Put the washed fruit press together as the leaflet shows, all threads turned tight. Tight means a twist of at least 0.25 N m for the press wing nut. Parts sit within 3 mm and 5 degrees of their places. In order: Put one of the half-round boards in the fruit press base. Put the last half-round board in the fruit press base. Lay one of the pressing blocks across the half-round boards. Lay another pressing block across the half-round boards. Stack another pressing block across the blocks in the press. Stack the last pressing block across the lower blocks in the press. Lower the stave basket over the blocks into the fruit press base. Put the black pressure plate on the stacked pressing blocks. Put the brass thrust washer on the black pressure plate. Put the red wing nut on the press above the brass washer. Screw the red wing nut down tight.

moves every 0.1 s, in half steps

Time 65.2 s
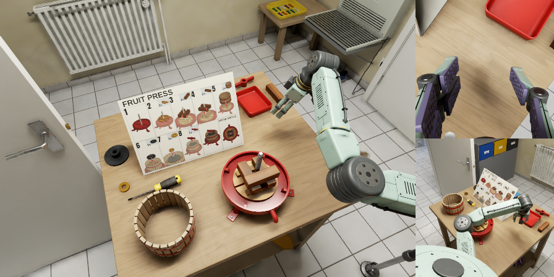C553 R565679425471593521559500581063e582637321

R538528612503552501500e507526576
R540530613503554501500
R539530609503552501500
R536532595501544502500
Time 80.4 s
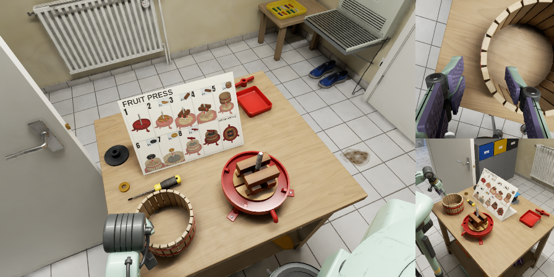C553 R446674302480595525579500561051e468651203

R494522506499502498500
R488544515
R485560518500502500500
R487564517e494530506
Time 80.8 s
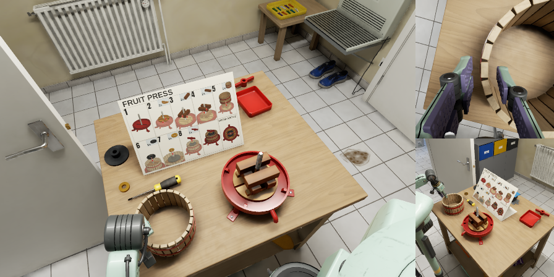C553 R443686305482595525580499559026e466658205

R490552514e496522506
R494532508500500500474e498514501
R497514505
hold
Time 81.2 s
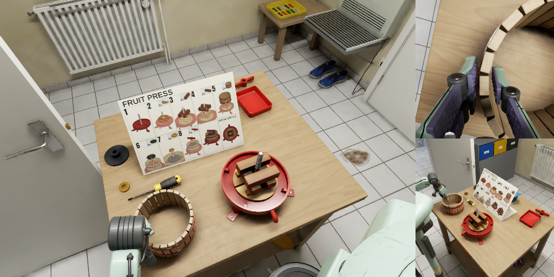C553 R442691306482595525580499559014e466660205

R500498500
hold
hold
hold
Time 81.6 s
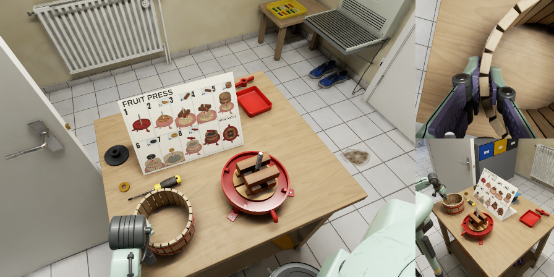C553 R442691306481595525580500559010e465659206

hold
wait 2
R499496498
hold
R502496499
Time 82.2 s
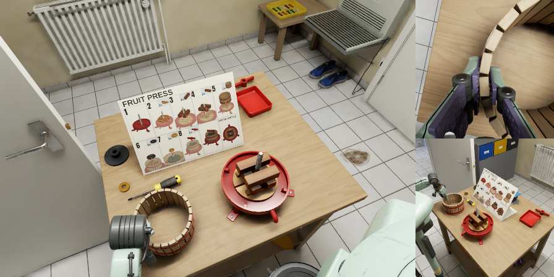C553 R442691306481595524580501559010e465659205

hold
hold
R500480500
R505460503502504499500
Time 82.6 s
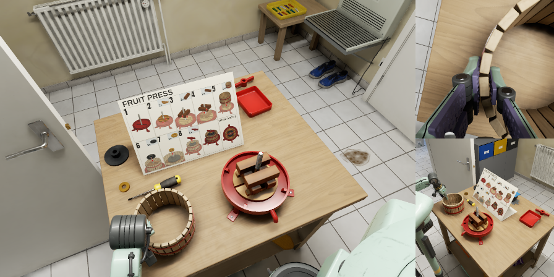C553 R442689306481595525580501559010e465658206

R522438516502518499500
R541418533504532499500e483464531
R558408548503546497500e476460542
R569406555502554499500e470464554
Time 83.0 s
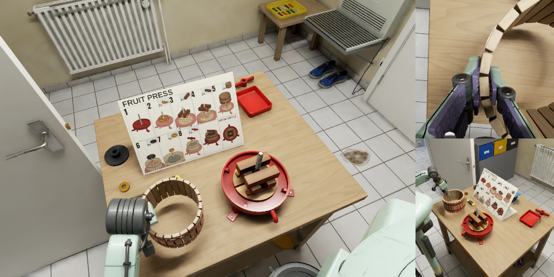C553 R450673313487595529592500539010e462651212

R574408557502558499500e468464568
R575408559503558497500e470460575
R575410559503558497500e476454580
R575410559502556499500e491432573
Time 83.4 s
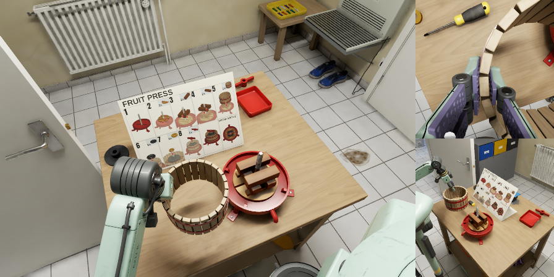C553 R466654325501595532600501495010e455641228

R579410560502556499500e498426577
R582410561501554497500e497438592
R580416562501550497500e498452600
R582420563501546497500e506454606
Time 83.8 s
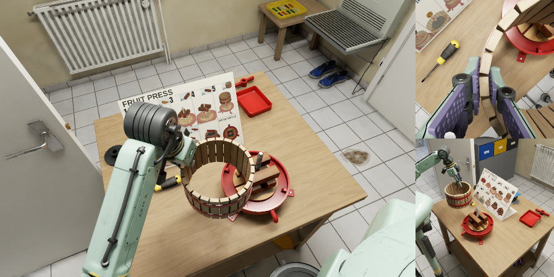C553 R483635339513595529589501455010e455627248

R587430564501538497500e514460609
R592444566501530497500e518468610
R595474569501528497500e522476602
R596506571499528498500e521488594
